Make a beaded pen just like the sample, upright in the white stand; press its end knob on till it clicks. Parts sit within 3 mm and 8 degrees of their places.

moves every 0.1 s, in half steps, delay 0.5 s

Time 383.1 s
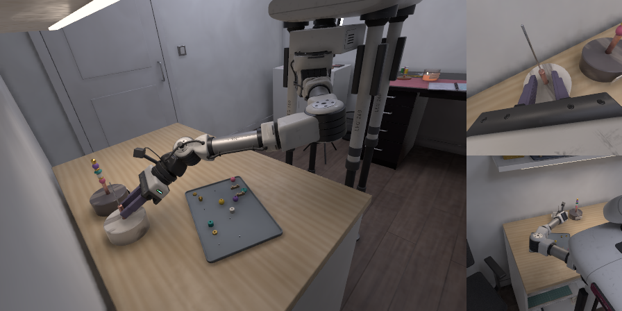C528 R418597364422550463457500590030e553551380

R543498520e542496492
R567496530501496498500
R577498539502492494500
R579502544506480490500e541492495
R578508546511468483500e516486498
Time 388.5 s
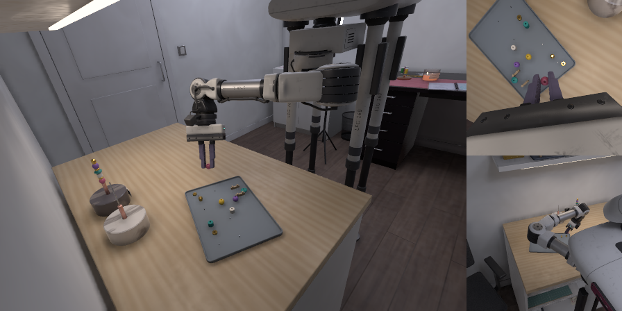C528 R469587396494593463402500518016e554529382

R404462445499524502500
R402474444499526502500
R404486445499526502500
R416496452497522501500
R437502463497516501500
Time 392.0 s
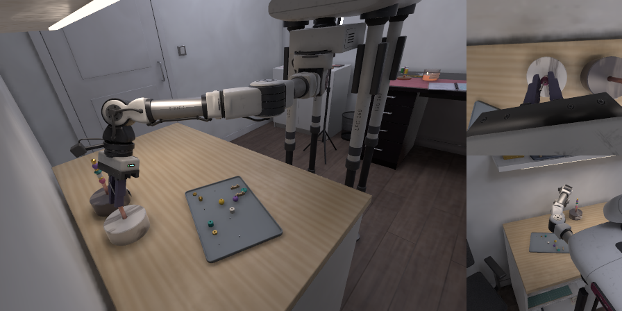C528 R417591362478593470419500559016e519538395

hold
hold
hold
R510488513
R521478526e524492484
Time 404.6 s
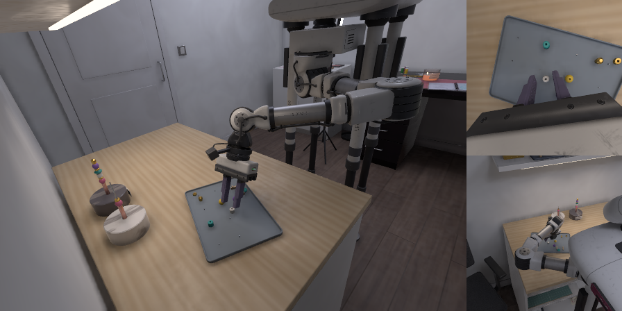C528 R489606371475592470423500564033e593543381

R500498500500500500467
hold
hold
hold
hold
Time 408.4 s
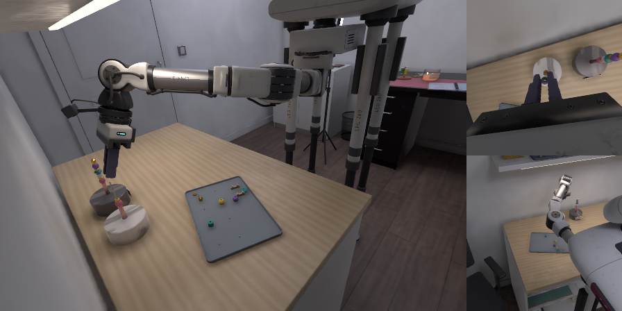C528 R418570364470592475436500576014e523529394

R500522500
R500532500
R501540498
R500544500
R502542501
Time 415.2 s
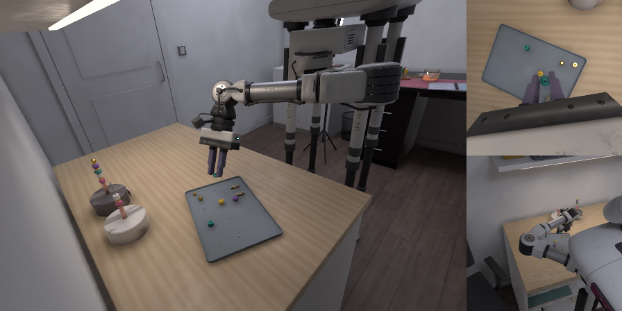C528 R474587385475590464418500557020e572530380

R397464466497512501500
R394476464497512501500
R394486464499512502500
R409496468499510502500
R433502474
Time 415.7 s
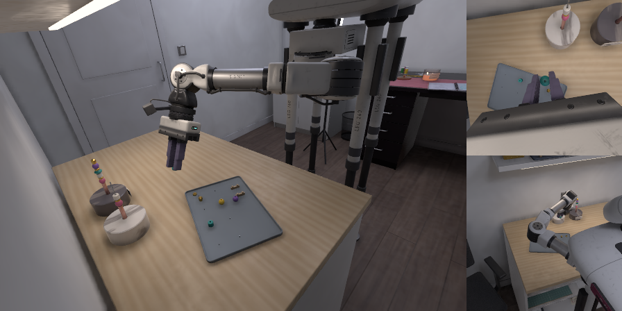C528 R449573377473590467423500564020e551527383

R465504485497504501500
R487502495
hold
hold
hold
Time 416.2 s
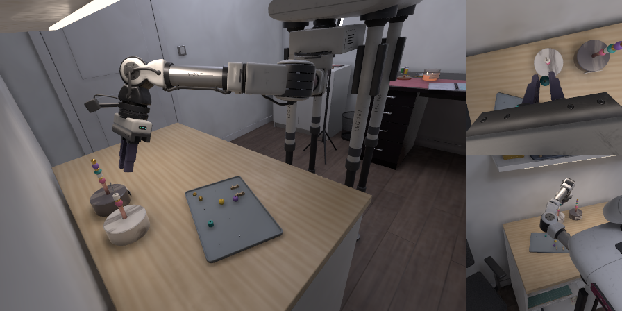C528 R424569368469590470430500572020e529528391

hold
hold
R503502499
hold
hold
hold
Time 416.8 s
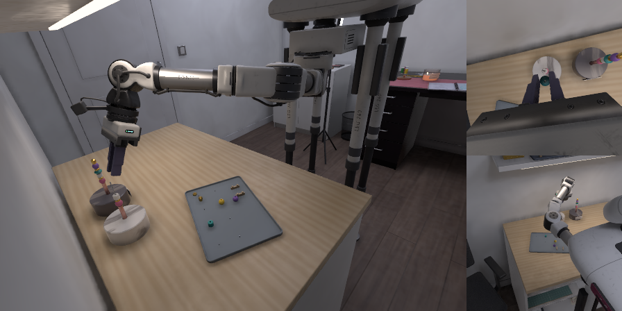C528 R421570367469590470431500572020e528528392

R488500488
R479500478
R478500480
R486502488499500502500
R493504495
R497508497
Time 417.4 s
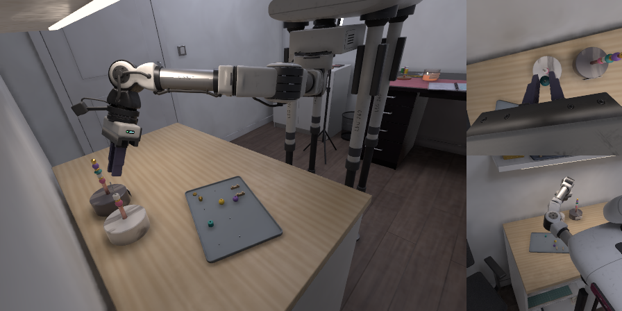C528 R420570366469590470431500572020e527529392

R498510499
R500514500
R500518500
R501522498
R501528498
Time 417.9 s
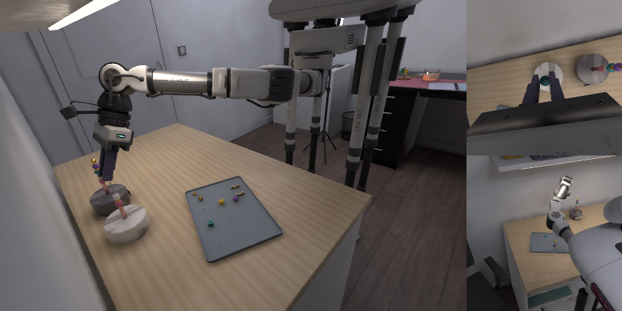C528 R417571362468590470431500572020e524530394

R501532498
R500530500
R500524500
R500514500
hold
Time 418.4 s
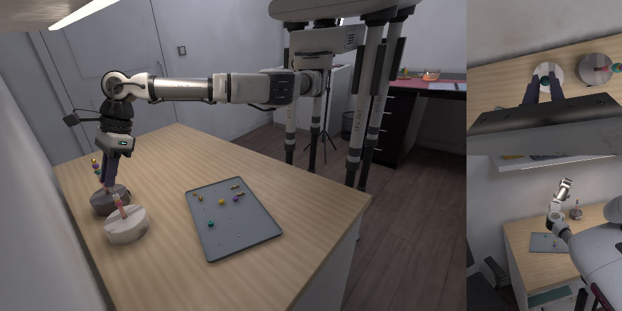C528 R417576362468590470431500572020e524532393

hold
R500500500
hold
R500500500500500500514
hold
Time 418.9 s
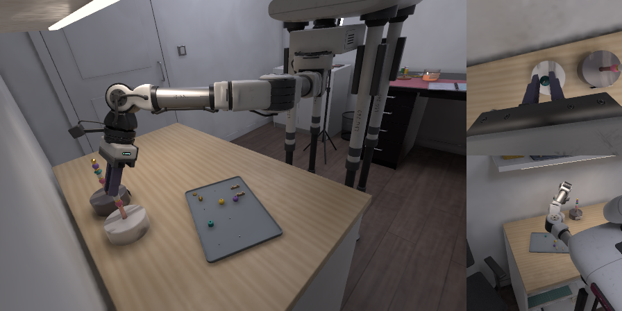C528 R417581362468590470431500572020e525535392

hold
hold
hold
hold
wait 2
R517498516
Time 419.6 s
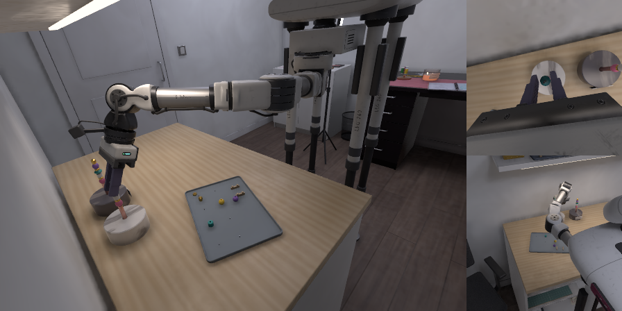C528 R417581362468590470431500572034e525535392

R537498535500500500497
R560510549501504498500
R573526559502510496500
R580544562502514496497
R582552563503518497493
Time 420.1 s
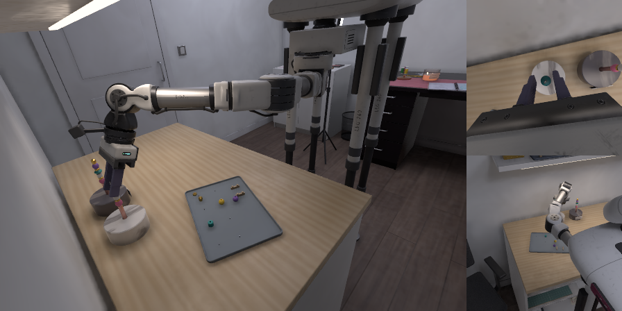C528 R417581362468590470431500572034e526534391

R581558560503518497500
R581558560504518495497
R580558562504520495500
R577554558502518496500
R562544548502514496500
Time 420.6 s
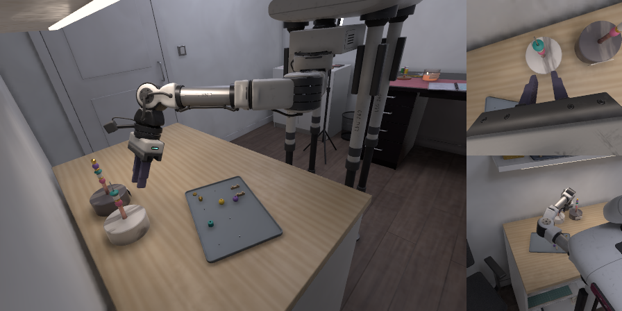C528 R434586377467590472437501577024e545535383

R544532534502510496500
R523518518
R508506506503502499497
R500500500502502501497
hold
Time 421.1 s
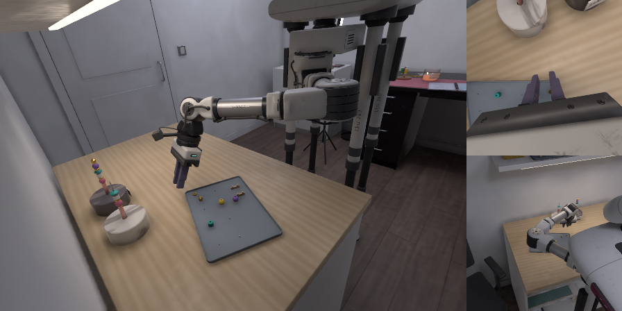C528 R454600392464591479450501586021e561540379

R500500500500500500500
hold
hold
R500512500
R499526497
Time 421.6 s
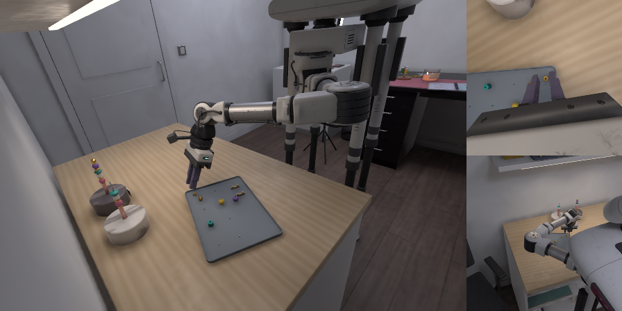C528 R458603395464592481453500588021e564541379

R499532497
R501530498
R500524500
R500520500
R500514500
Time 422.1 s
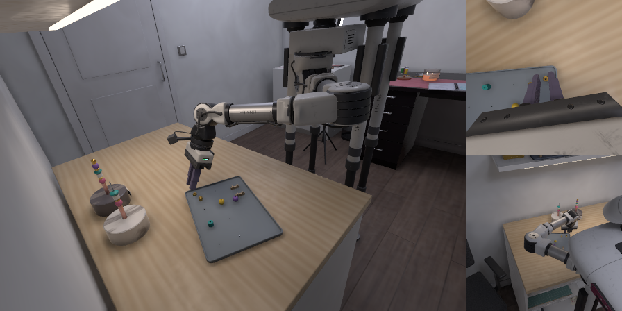C528 R458605395465592481453500588018e564542379

hold
hold
R500498500500500500482
hold
hold
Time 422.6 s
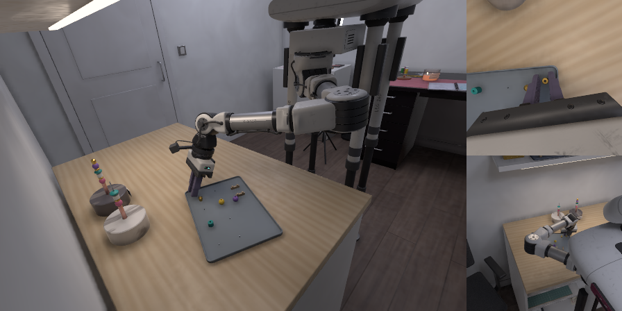C528 R458611395465592481453500588018e563546379

hold
hold
hold
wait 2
R498476499
R495450496
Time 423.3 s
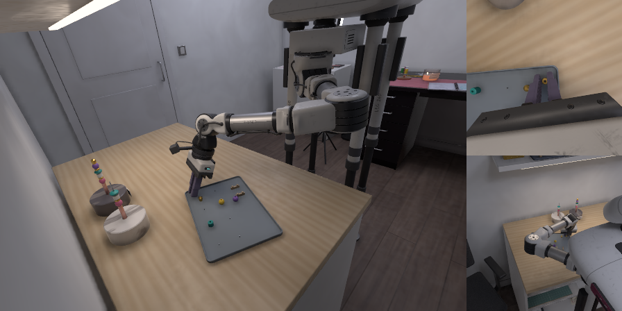C528 R458611395465592481453500588013e563546379

R482426486
R465418475500498500500
R450418464500496500500
R442422456
R439424453499496502500
R439426453499496502500
R436430451497496501500
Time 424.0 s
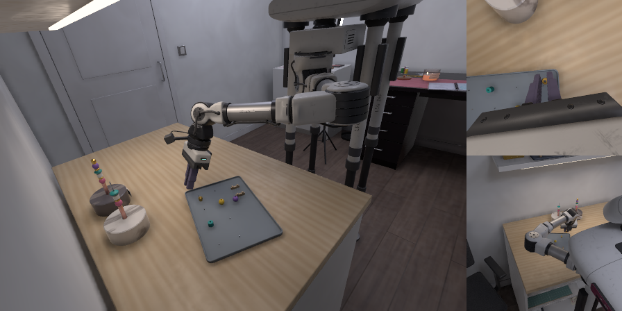C528 R454598392465592481453500588013e561539379

R434436451498496499500
R429444446499496502500
R428456444499496502500
R437478450499496502500
R452494460
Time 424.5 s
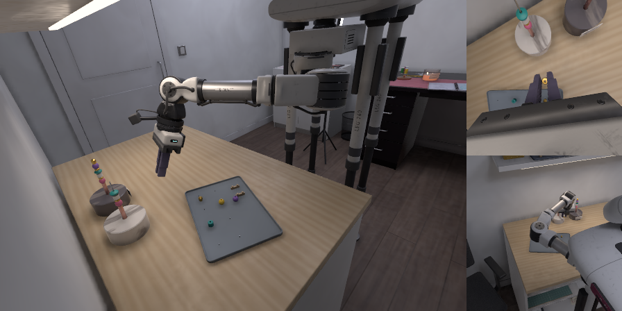C528 R439579380466592480450500586013e548531383

R473502476497498501500
hold
hold
hold
R485500494
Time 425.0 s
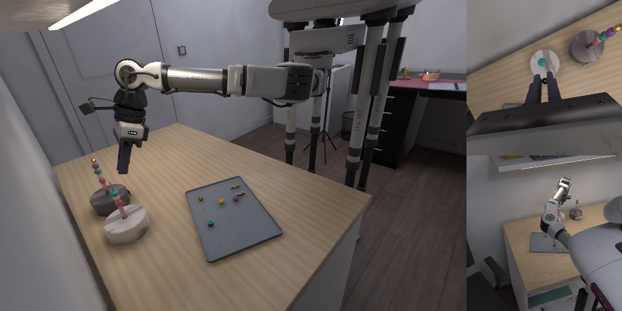C528 R423570367466592479447500585013e531529390

R471500486
R471502486
R482504490
R492506494
R496508498
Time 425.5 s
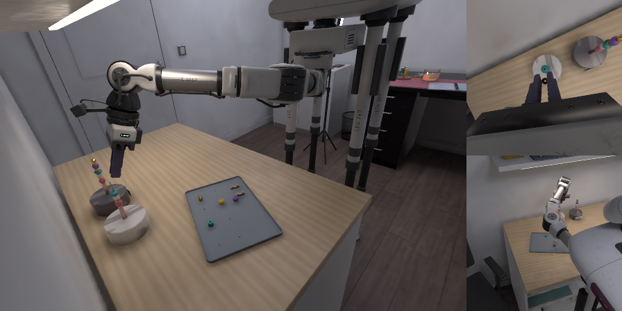C528 R421570365466592478447500585013e529529391

R501510498
R503514499
R502520496
R502526496
R502528496
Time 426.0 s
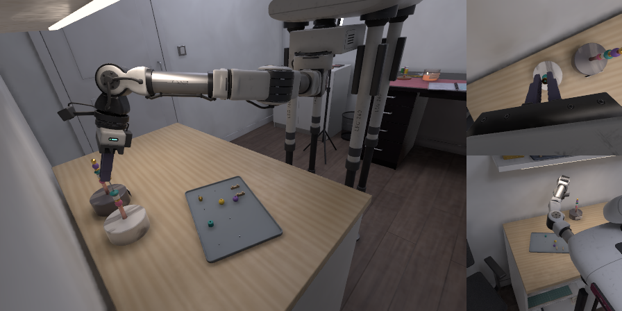C528 R416572363466592478447501585013e523530394

R503526497
R503516497
R501506498
hold
hold
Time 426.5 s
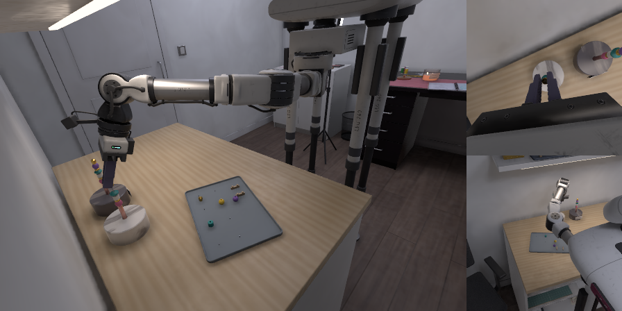C528 R417577362466592478447501585013e524533393

hold
hold
R500498500500500500521
hold
R500500500
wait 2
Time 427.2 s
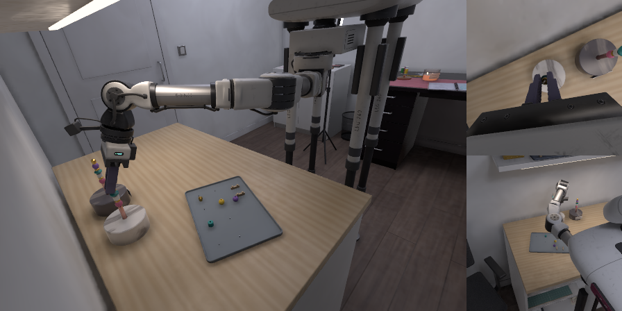C528 R417579362466592478447500585013e525534392

hold
hold
hold
hold
hold
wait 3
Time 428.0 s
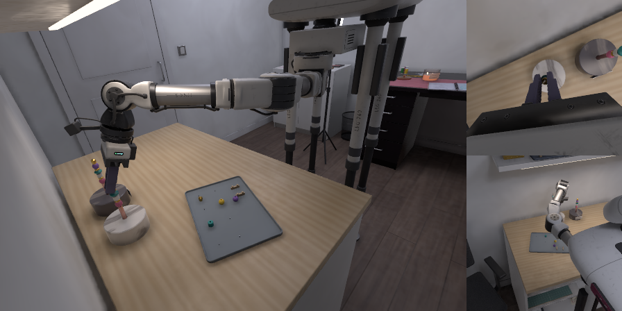C528 R417579362466592478447500585026e525534392

hold
R521498513
R546498526
R574504531500496500500
R591518532503494499500e589504459
R602532530503490499500e594512461
R606540527501488498500
R607544525501488498500
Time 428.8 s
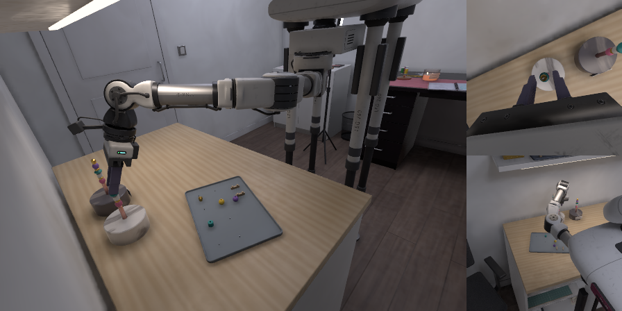C528 R421579365466591478447501585034e530533390

R607544523503490497500
R607544523503488497500
R609544524502488496500
R609544524501488498500
R607544523501488498500
